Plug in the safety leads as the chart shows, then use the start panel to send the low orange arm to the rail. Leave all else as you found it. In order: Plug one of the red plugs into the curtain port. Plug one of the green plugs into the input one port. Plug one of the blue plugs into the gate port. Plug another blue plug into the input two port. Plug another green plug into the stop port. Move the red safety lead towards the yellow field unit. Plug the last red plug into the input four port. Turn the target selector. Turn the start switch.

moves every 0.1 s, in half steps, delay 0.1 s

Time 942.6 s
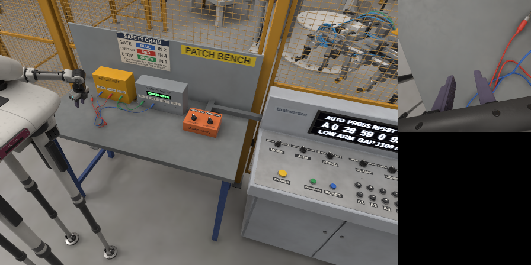C544 R327742558471595514541500591034e258680523

hold
hold
hold
hold
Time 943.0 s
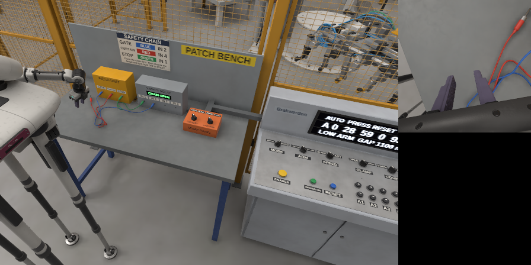C544 R327742558471595514541500591034e258680523

hold
hold
hold
hold
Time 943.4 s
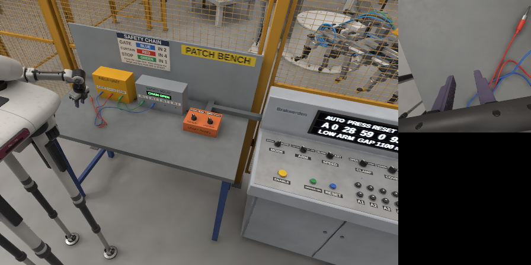C544 R327742558471595514541500591034e258680523

hold
hold
hold
hold
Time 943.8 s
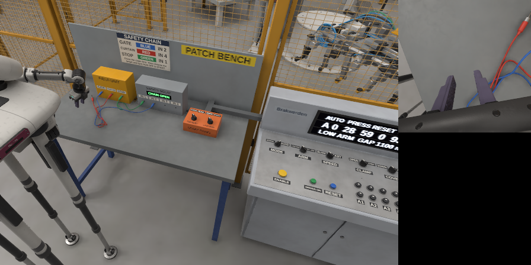C544 R327742558471595514541500591034e258680523

hold
hold
hold
hold
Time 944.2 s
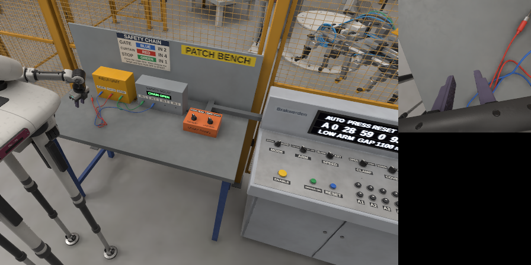C544 R327742558471595514541500591034e258680523

hold
hold
hold
hold
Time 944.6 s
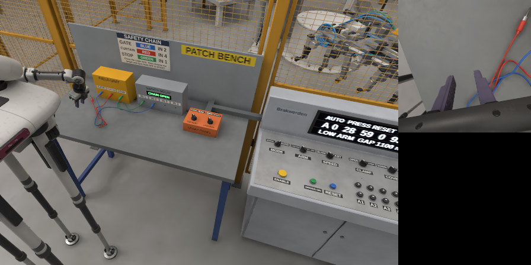C544 R327742558471595514541500591034e258680523

hold
R499502502502500501517
R497502508502504501500
R496504519502512501500
